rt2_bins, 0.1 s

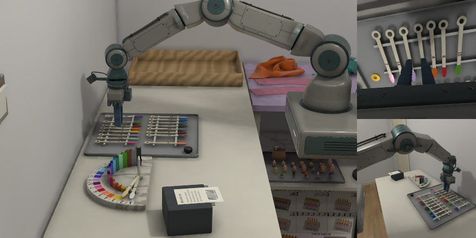R 729 -29 58, 0 0 -100, -5 -100 0, 16. Base. Camera 433 1792 806, 5 -93 -37, -100 -5 0

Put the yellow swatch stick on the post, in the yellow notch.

0 129 125 127 129 129 132 218 128 128 128
